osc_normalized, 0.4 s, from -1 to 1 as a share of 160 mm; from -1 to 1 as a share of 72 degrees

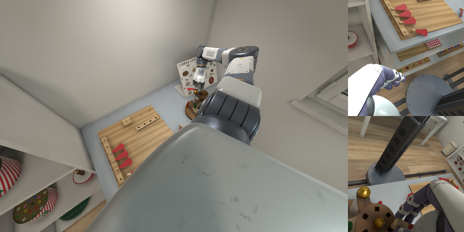R 258 -672 1004, -4 0 -100, -36 93 1, 8, tips 15 34 125, 25 55 126, 6 57 125, -10 42 56, -22 41 51. L 152 333 1036, -57 -37 -74, -79 49 37, 96, tips 15 12 123, 21 -106 124, 4 -106 125, -13 -107 122, -28 -104 102. Base. Head -58 55. Camera 89 -61 1550, 30 -49 -82, -85 -53 0

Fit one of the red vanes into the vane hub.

[0.007, -0.014, -0.012, -0.003, 0.005, -0.006, 1.00, 0.000, 0.000, 0.000, 0.000, 0.000, 0.000, 0.000, 0.000, 0.000, 0.000, 0.000, 0.000, 0.000, 0.000, 0.000, 0.000, 0.000, 0.000, 0.000, 0.000, 0.000, -1.00, 0.000, 0.000, 0.000, 0.000, 0.000, 0.000, 0.000, 0.000, 0.000, 0.000, 0.000, 0.000, 0.000, 0.000, 0.000, 0.000, 0.000, 0.000, 0.000, 0.000]
